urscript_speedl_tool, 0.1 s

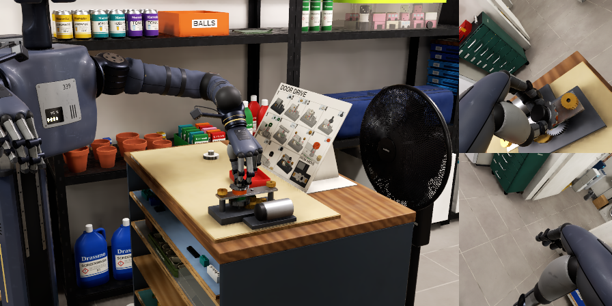R -373 284 910, 0 100 0, 82 0 -58, 96, tips 15 -12 123, 21 106 124, 4 106 125, -13 107 122, -28 104 102. L 29 478 1334, 1 100 0, -42 0 91, 20, tips 14 -29 124, 25 -63 126, 6 -64 125, -10 -40 61, -21 -39 55. Base. Camera 590, 0 29 96, 100 0 0

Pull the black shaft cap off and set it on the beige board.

speedl(in_tool([0.000, 0.000, 0.000, 0.00, 0.00, 0.00]), a=5) # right
rq_move(0) # right
set_thumb([0.000, 0.000, 0.000]) # right
set_index([0.000, 0.000, 0.000]) # right
set_middle([0.000, 0.000, 0.000]) # right
set_ring([0.000, 0.000, 0.000]) # right
set_little([0.000, 0.000, 0.000]) # right
speedl(in_tool([0.000, -0.005, -0.014, 0.00, 0.00, 0.00]), a=5) # left
rq_move(242) # left
set_thumb([0.001, 0.011, 0.005]) # left
set_index([0.000, 0.000, 0.000]) # left
set_middle([0.000, 0.000, 0.000]) # left
set_ring([0.000, 0.000, 0.000]) # left
set_little([0.000, 0.000, 0.000]) # left
set_base([0.000, 0.000, 0.00])
